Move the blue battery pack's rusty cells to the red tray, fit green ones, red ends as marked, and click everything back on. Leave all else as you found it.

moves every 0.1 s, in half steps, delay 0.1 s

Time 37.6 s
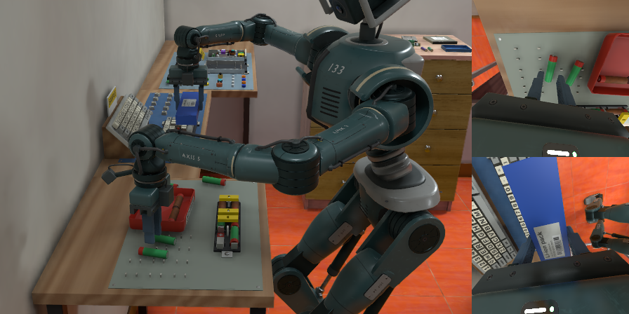C524 R466646670500600500600500500058e522596721 L460666517500600500523500597026e530611491

L501528502e497508503
L500524500e497504503
L500520500e497506503
L500514500e500504500
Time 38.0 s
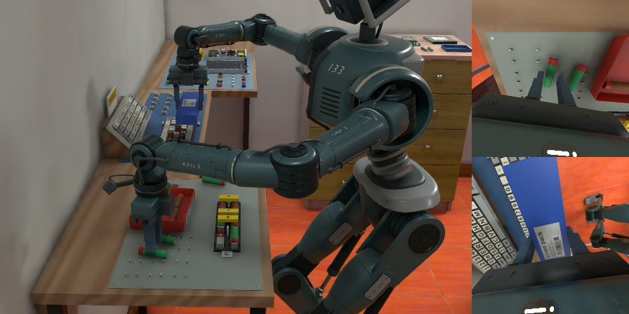C524 R466646670500600500600500500058e522596721 L460672517500600500522500598026e530612491

L500510500
hold
hold
hold
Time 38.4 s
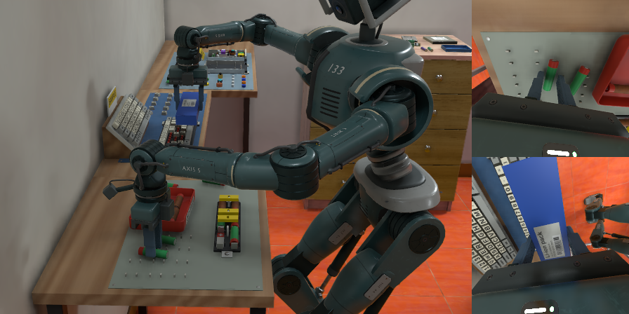C524 R466646670500600500600500500058e522596721 L460674517500600500522500598026e530612491

L500500500500500500474
hold
hold
hold
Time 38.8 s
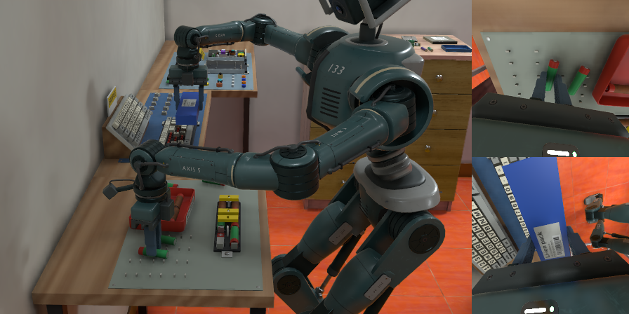C524 R466646670500600500600500500058e522596721 L460674517500600500522500598015e530612491

L500498500
L500486500
L500472500
L500460500
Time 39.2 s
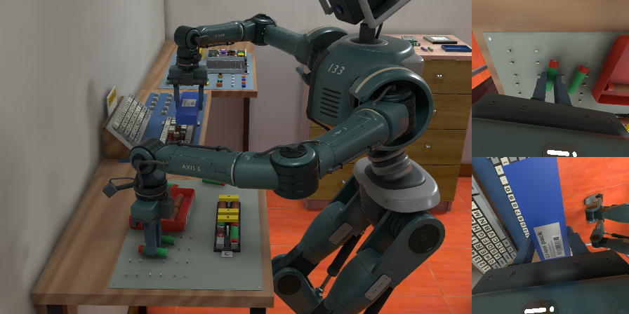C524 R466646670500600500600500500058e522596721 L460671517500600500522500598015e530611491

L504454501500506500500
L522458510500528500500
L544466520499554498500
L565482528499574498500
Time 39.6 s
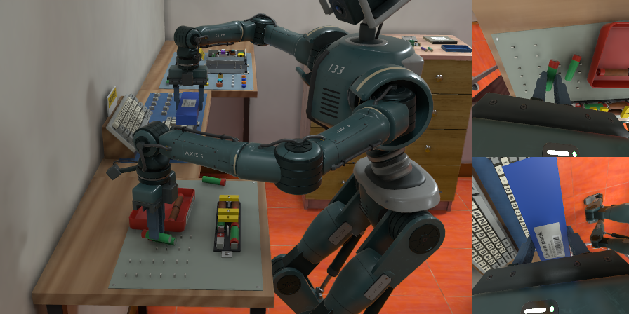C524 R466646670500600500600500500058e522596721 L465662519500600500542500591015e533608488

L579494532501586497500e541496464
L586504534501590497500e542496466
L585508536501590497500e537496472
L580510534501584497500
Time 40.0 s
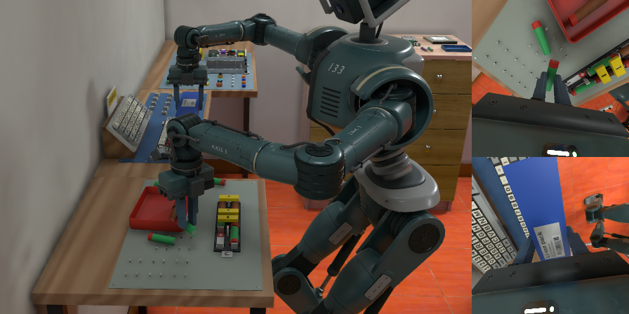C524 R466646670500600500600500500058e522596721 L482662527500600500588500547015e542607481

L572510530499574498500
L557510522499558498500
L539508517499542498500
L519504509502524499500
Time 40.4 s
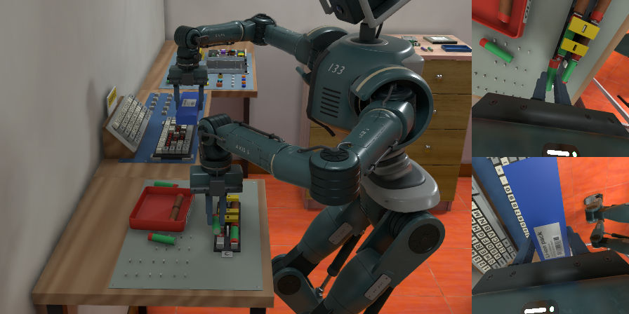C524 R466646670500600500600500500058e522596721 L495664532500600500600500504015e546608478

L508502504
hold
hold
L497514499
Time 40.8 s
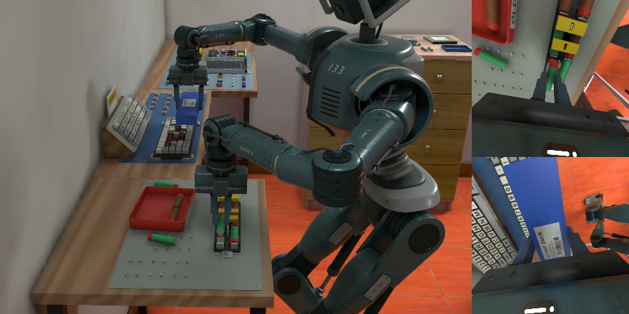C524 R466646670500600500600500500058e522596721 L496664532500600501600500500015e547608477

L497528499
L500532500
L500526500
L500526500
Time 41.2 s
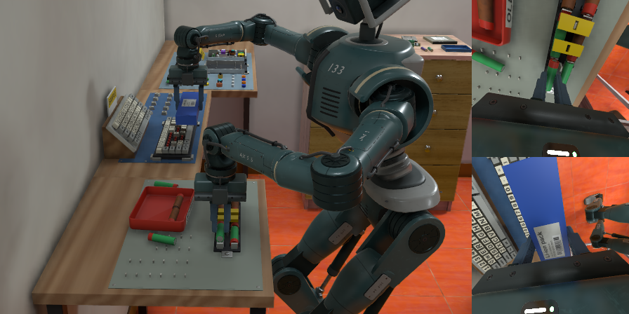C524 R466646670500600500600500500058e522596721 L495670532500600500600500500015e547611478

L501528502
L503534501
L503532501499500498500
L503522501
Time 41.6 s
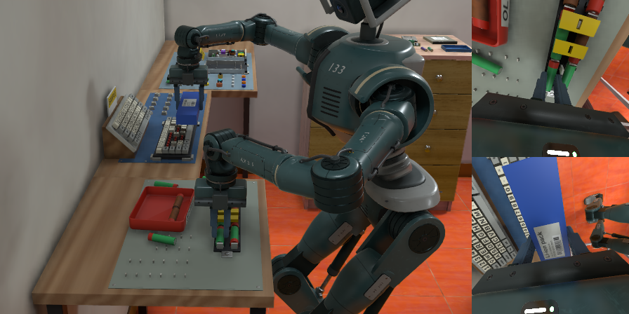C524 R467645670500600500600500500058e522596721 L495672532499600500600501500015e547612478

L503512501
L503510501
hold
hold
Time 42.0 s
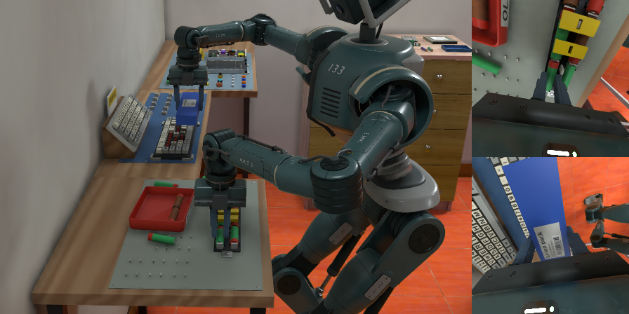C524 R466646670500600500600500500058e522596721 L495672532499600500600501500015e547612478

hold
L500500500500500500500
hold
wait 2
L500500500500500500510
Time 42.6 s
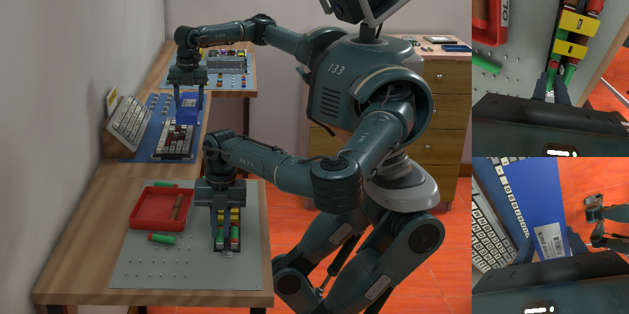C524 R466646670500600500600500500058e522596721 L495672532499600500600501500015e547612478

L500500500500500500507
hold
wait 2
L500492500
L501482502
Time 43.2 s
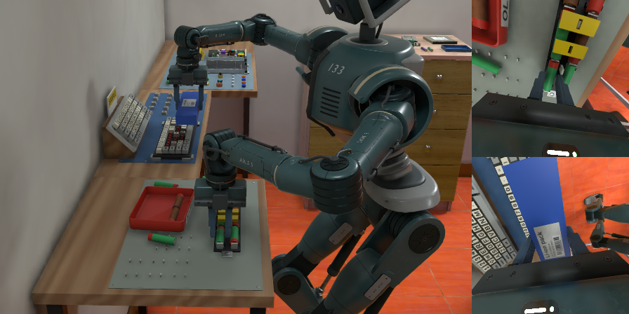C524 R466646670500600500600500500058e522596721 L495672532500600500600500500022e547612478

L498478501
L496484499
L485492498
L477498499499500498500
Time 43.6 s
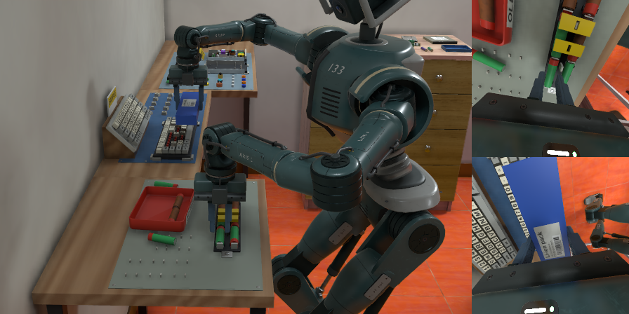C524 R466646670500600500600500500058e522596721 L495668532499600500600501500022e546610478

L481508500
L491520499
L500532500
L500538500
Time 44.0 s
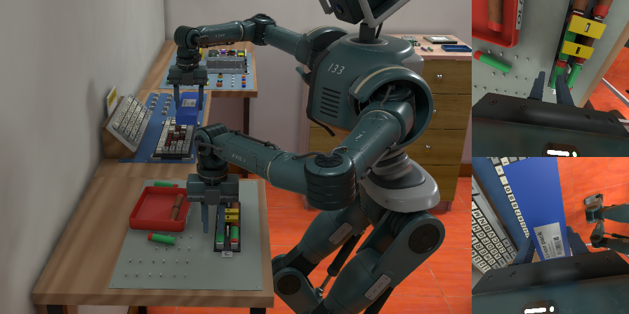C524 R466646670500600500600500500058e522596721 L491671532500600500600500500022e545612479

L502538499
hold
L502524499
L502506499
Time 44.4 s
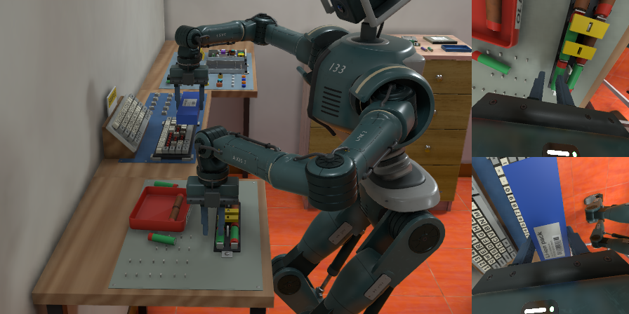C524 R467646670499600500600501500058e522596721 L491671532501600500600499500022e544612479

L502500499
hold
hold
L500500500
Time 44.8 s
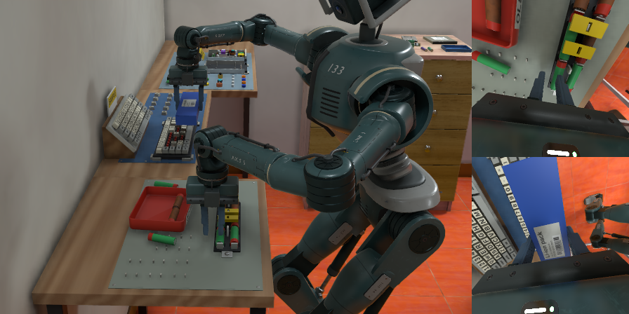C524 R466646670500600500600500500058e522596721 L492671532501600500600499500022e545612479

L500498500501500502536
L500486500
L501472502
L506464513
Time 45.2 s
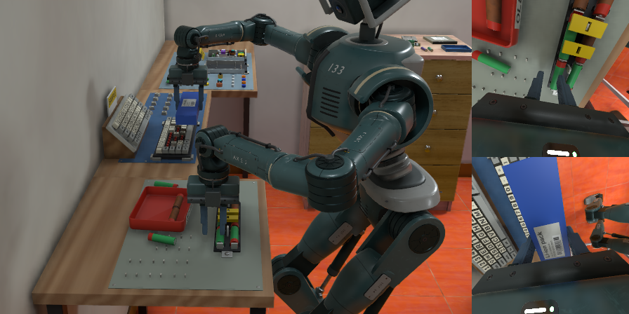C524 R466646670500600500600500500058e522596721 L492669532500600500600500500036e545611479

L513464527
L522476550
L530490568e471496520
L531500566e469498522
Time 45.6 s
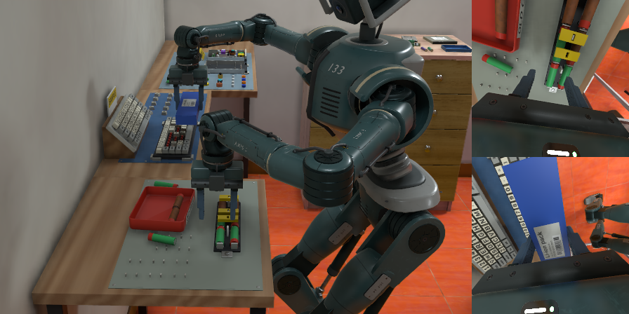C524 R466646670500600500600500500058e522596721 L495662540500600500600500500058e541609481

L524504551
L513504529
hold
hold
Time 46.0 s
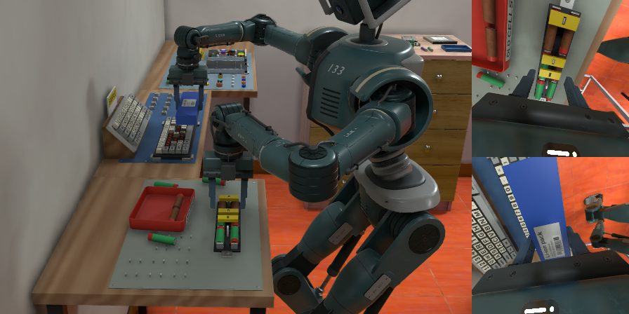C524 R466646670500600500600500500058e522596721 L499663549500600500600500500058e537610484

hold
L501506496
L500510492
L501512489
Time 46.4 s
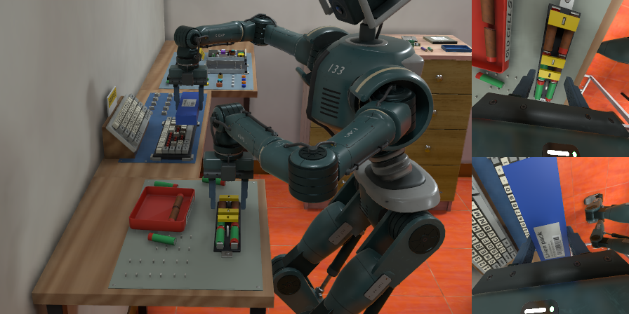C524 R466646670500600500600500500058e522596721 L499664548500600500600500500058e538610484

L499514490
L501516496
L499518498
L500518500
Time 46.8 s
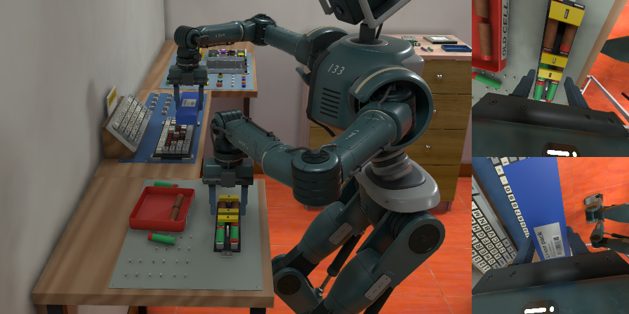C524 R466646670500600500600500500058e522596721 L499667547500600500600500500058e539612483

L500518500
L500514500
L500508500
L500504500
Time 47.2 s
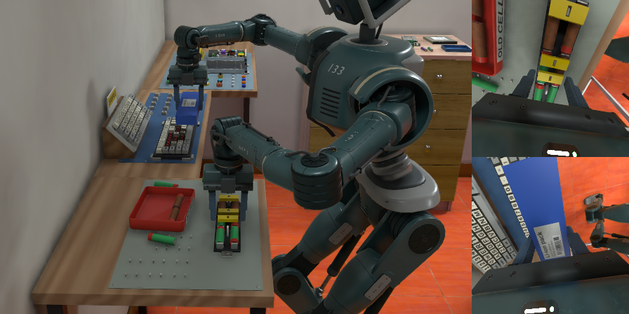C524 R466646670500600500600500500058e522596721 L499670547500600500600500500058e539613483

hold
hold
hold
L500500500500500500460
L500500500500500500460
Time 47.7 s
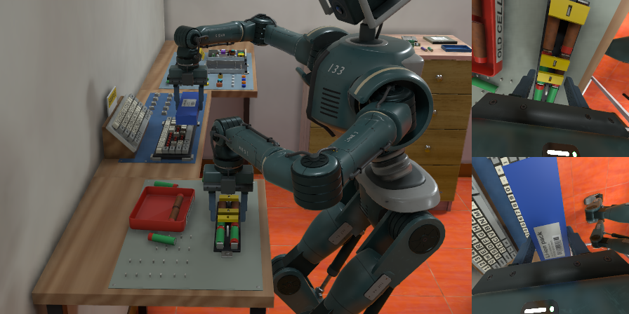C524 R466646670500600500600500500058e522596721 L499670547500600500600500500055e539613483

L500500500500500500460
L500500500500500500460
L500500500500500500490
L500500500500500500490
L500492500500500500490
L500478500
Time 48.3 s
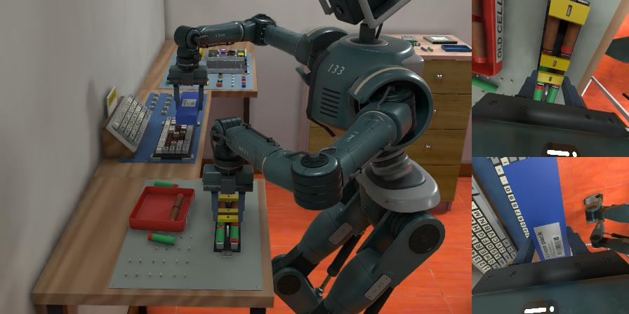C524 R466646670500600500600500500058e522596721 L499670547500600500600500500046e539613483

L500472492
L500478475
L501490462
L499502456
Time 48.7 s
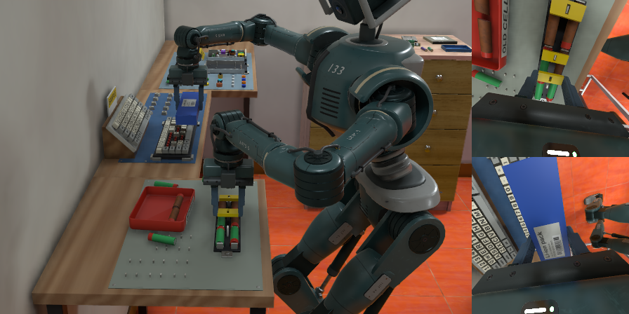C524 R466646670500600500600500500058e522596721 L499666544500600500600500500046e541611482

L499510465
L500512481
L501508496
L500504500
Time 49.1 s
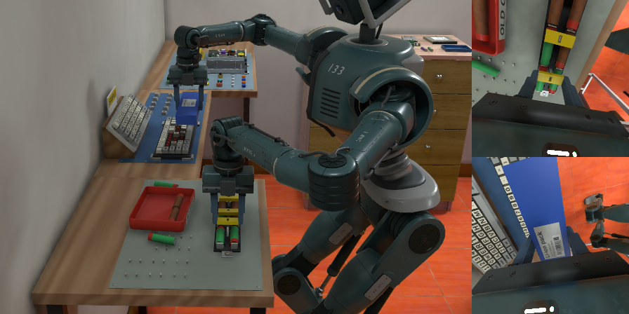C524 R466646670500600500600500500058e522596721 L499667537500600500600500500046e546611478

hold
hold
hold
L500504500
L500508500
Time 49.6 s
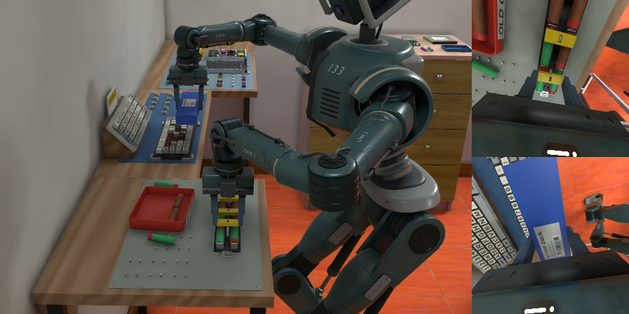C524 R466646670500600500600500500058e522596721 L499667537500600500600500500046e546611478

L500510500
L501510502
L500512500
L501514502
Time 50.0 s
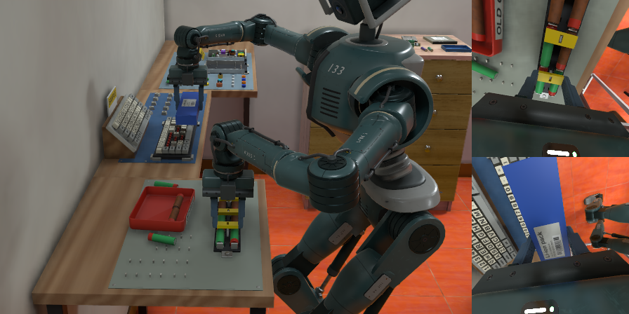C524 R466646670500600500600500500058e522596721 L499669537500600500600500501046e546612478

L501520502
L501530502
L501532502
L501528502
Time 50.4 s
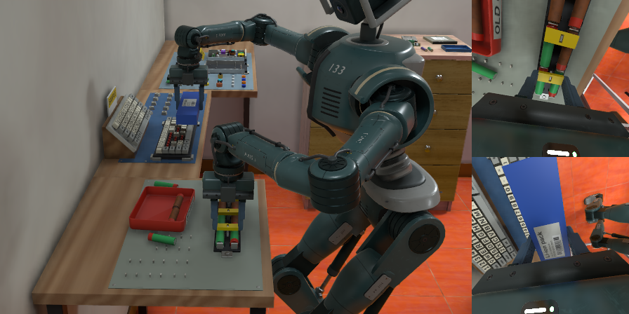C524 R467645670499600500600501500058e522596721 L499670537499600500600501501046e546612478

L501516502
L501504502
L501500504
hold
